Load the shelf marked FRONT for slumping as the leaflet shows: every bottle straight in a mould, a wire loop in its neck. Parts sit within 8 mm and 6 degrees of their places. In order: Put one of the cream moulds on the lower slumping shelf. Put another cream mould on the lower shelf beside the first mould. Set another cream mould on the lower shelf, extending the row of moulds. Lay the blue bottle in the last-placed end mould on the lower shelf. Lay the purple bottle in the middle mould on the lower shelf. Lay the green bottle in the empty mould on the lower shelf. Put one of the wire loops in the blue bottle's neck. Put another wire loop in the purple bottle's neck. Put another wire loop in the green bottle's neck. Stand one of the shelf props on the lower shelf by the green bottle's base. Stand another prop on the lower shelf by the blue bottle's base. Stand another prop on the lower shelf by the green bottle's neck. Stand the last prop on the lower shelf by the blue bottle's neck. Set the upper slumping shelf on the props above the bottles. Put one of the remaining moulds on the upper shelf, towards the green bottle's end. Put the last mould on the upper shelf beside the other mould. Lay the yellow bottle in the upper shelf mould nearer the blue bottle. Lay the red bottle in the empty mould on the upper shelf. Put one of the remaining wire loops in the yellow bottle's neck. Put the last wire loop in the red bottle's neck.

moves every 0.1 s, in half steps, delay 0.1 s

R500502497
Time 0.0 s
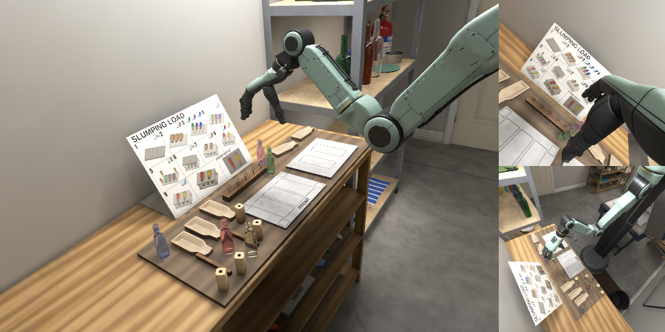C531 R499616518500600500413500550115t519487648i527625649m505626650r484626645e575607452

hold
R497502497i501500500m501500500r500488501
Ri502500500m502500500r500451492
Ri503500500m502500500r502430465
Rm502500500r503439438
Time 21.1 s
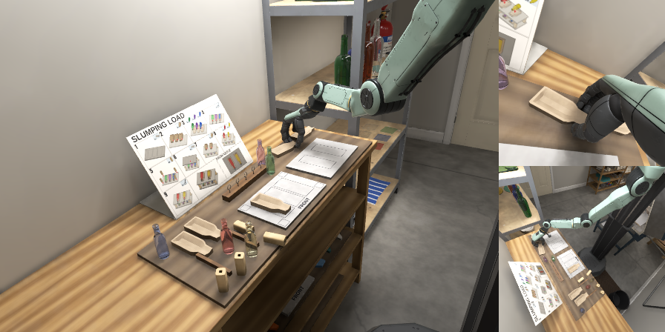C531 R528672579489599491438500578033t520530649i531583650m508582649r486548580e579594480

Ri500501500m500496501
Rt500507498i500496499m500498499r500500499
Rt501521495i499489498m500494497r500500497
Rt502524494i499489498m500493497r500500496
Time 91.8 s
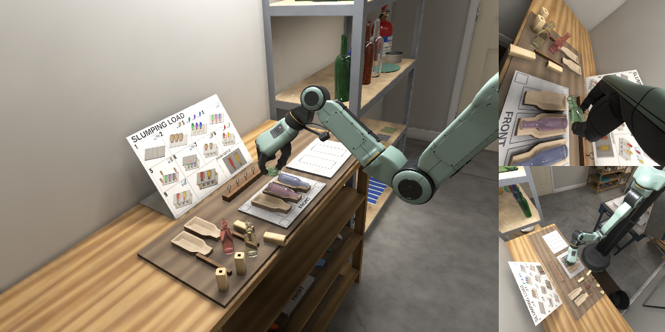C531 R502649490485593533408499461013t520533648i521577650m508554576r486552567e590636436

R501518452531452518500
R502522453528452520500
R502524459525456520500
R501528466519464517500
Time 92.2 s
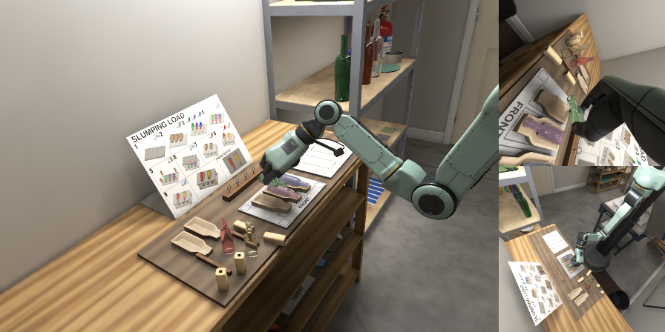C531 R502652480458580543428500430013t520533648i521577650m508554576r486552567e600642427

R500530475514472514500
R500528483508482511500
R500524489504490504500
R499518493501494501500
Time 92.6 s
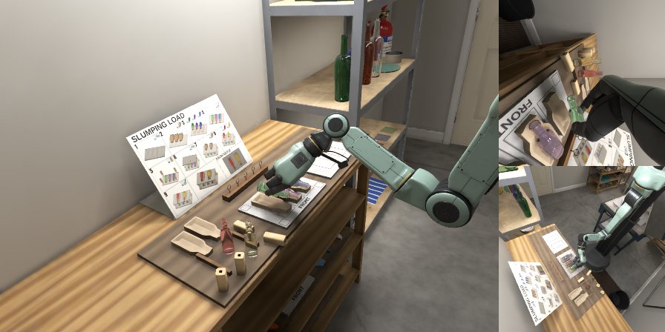C531 R502657475442571541442500418013t520533648i521577650m508554576r486552567e607644422

R497514497
R499510499
R499506499
hold
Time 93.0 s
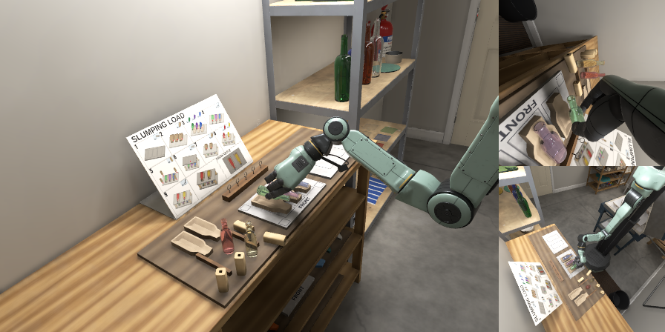C531 R502659475441570540444500417013t520533648i521577650m508554576r486552567e608645422

hold
R496518499501502501500
R496530499503504503500
R499530499
R497522500
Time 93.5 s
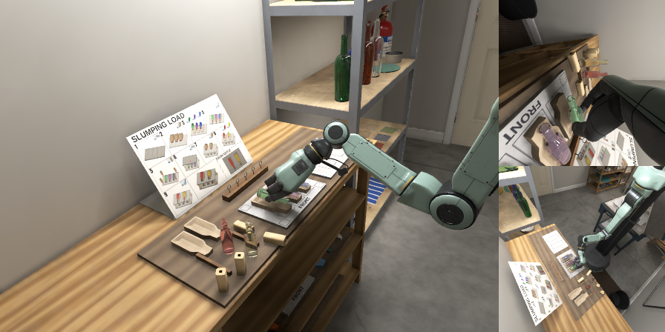C531 R501663475441569541443500418013t520533648i521577650m508554576r486552567e609645421

R497516500
R497512497
hold
hold
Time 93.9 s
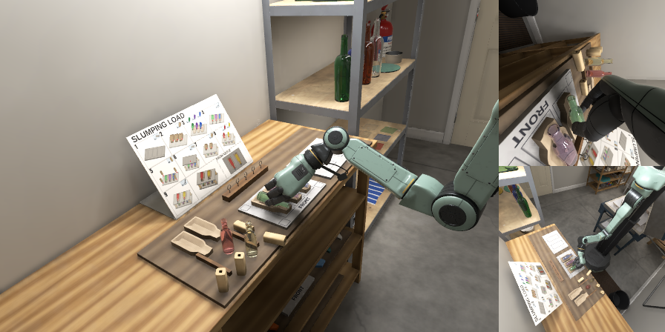C531 R501666475441569541442500418013t520533648i521577650m508554576r486552567e610645420

hold
hold
Rt500507498i501493498
Rt501500500i500499500
Rt500499500i500501500
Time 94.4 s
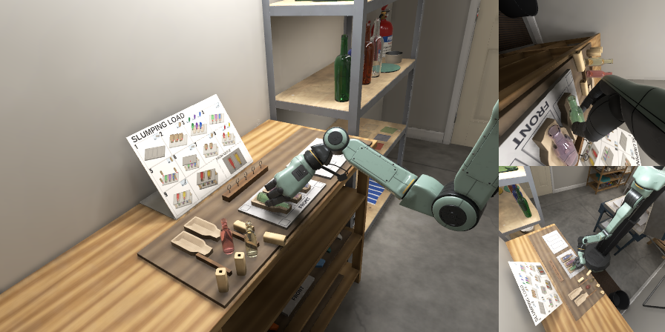C531 R501666475441569541442500418013t520533648i521577650m508554576r486552567e610645420

hold
Rt500499500i500501500
Ri500501500
Rt500495500i499505500m500500501r500500501
Ri499506500m500499506r500498505
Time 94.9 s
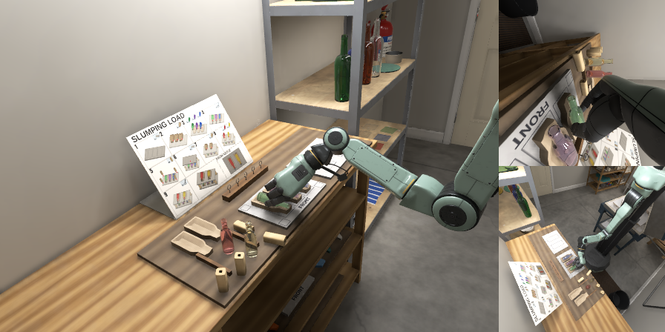C531 R501666475441569541442500418017t520530649i521579650m508554576r486552567e610645420

Rt499497500m500500507r500496508
Rt499500500m500499505r500497508
Rt500501500i500500499m500498505r500499507
Rm500498505r500500505
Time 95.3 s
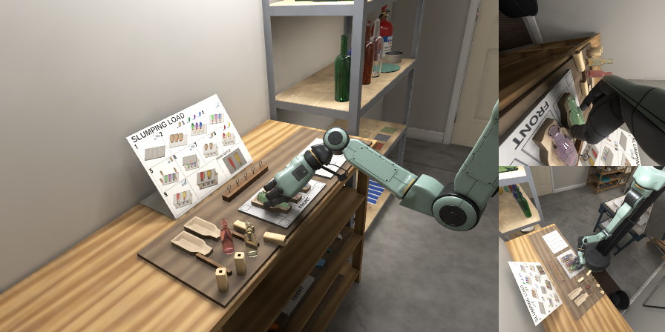C531 R501666475441569541442500418023t519527649i520585651m508553583r486549575e610645420

Rt500501500
Rm500500503
Rm500501502
R499494499
R499476499m500501501
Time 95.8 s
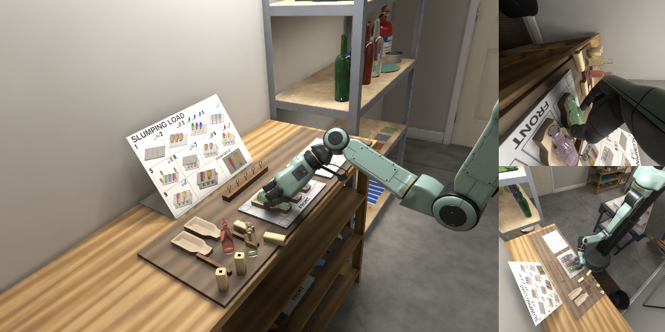C531 R501666475441569541442500418021t519528649i520585650m508551588r486549579e610645420

R496464513501512499500m500501501
R491464537500532497500
R483470555496548496500
R482478565496558496500
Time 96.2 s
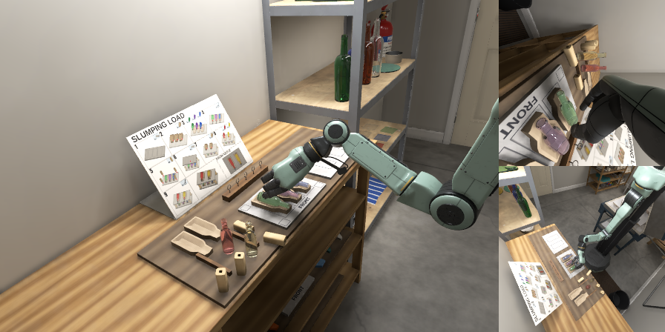C531 R501659479447570548433500425021t519528649i520585650m508552589r486549579e608645421

R480484569496562496500
R480486572496562499500
R482488573496560499500
R482490573496560499500
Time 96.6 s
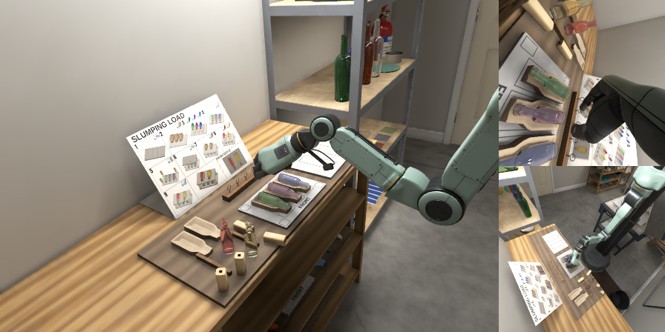C531 R498655496475573563407500463021t519528649i520585650m508552589r486549579e601643424

R480492572494562500500
R482494573494562500500
R480496575496560499500
R482498576496560501500
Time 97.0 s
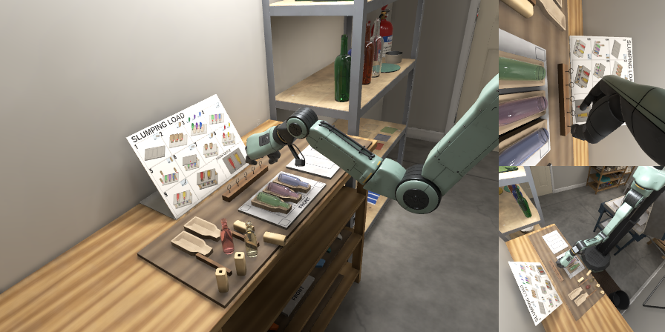C531 R495652513506577564400500509021t519528649i520585650m508552589r486549579e588637430

R483502569496556501500
R488506556497546500500
R491508542499534501500
R494512528499522501500
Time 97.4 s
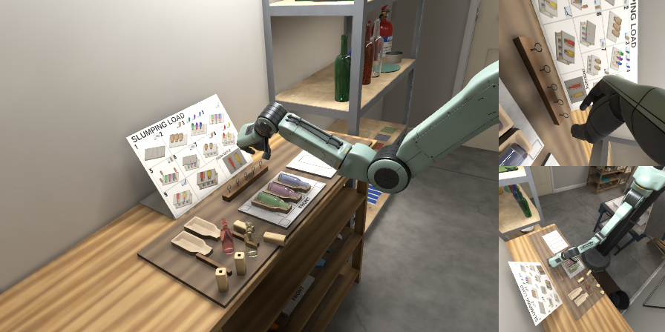C531 R493652528530579553412501548021t519528649i520585650m508552589r486549579e572625438

R495512515500512500500
R497512506501506501500
R497510500
hold
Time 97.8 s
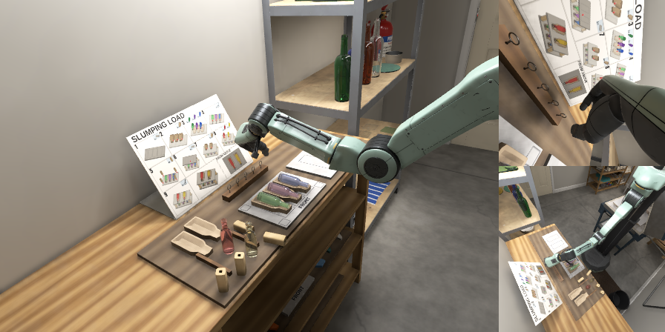C531 R492654532535580548419500559021t519528649i520585650m508552589r486549579e568621441

hold
R499512499t500502500
R499520499t500505500i500496500
R499522499t500508500i501493501
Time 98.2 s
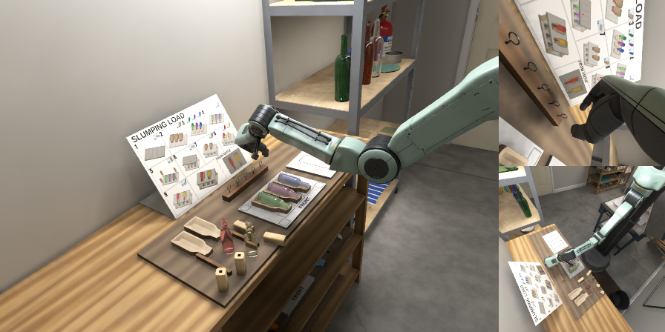C531 R492655532535580549419500559021t519528649i520585650m508552589r486549579e569621441

R497520497t500504500i501490501
R497520497t500504500i500496500
R497522497t500504500i500495500
R499522499
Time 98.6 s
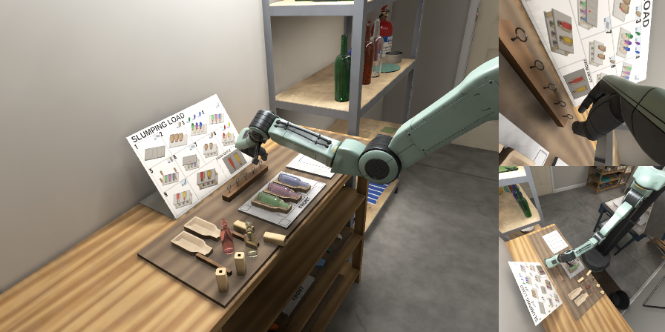C531 R492659532535580549419500559010t520535649i521576651m508552589r486549579e569622441

R499522499t500501499i501495499
R499520499t500501500i500499500
R500520497
R499516499
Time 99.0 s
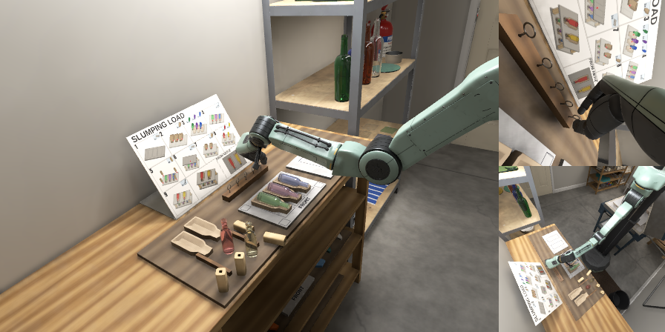C531 R492664532535580549419500559005t520538648i521572650m508552589r486549579e569622441

R499510499
R497504497
R497504497
hold
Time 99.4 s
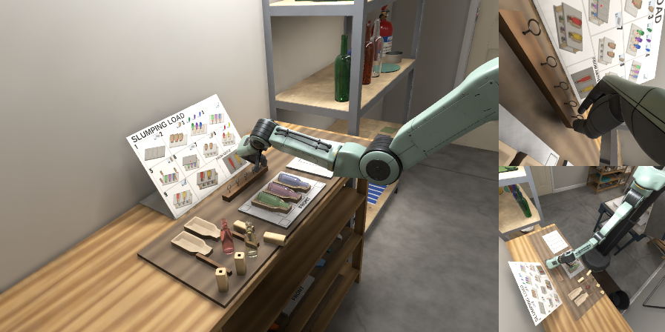C531 R492666532535580549419500559005t520538649i521574651m508552589r486549579e569622441

R499502499
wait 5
Rt500503500i501495500
Rt500505500i501493500
Ri501493500
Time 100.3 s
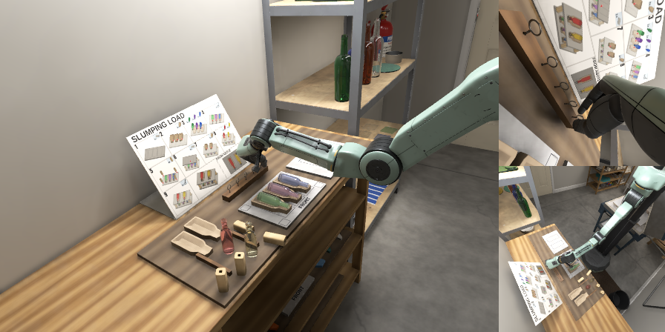C531 R492666532535580549419500559005t520539649i521573651m508552589r486549579e569622441

Rt500505500i501493500
Rt500504500i501494500
Rt499504500
Rt499505500
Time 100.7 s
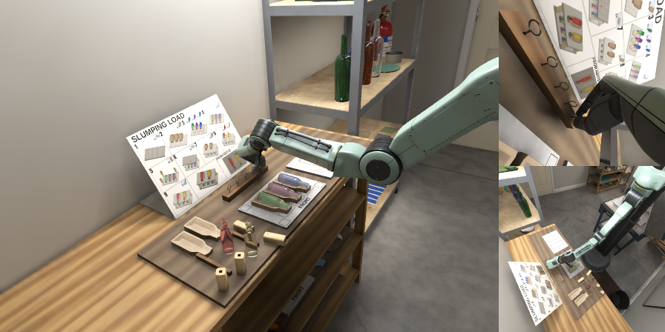C531 R492666532535580549419500558000t520545649i522565651m508552589r486549579e569622441

Rt500502499i500497499
R500504500t501503499i500495499m500500497r500500498
Rm500500496r500500496
Rt501504499i501495499
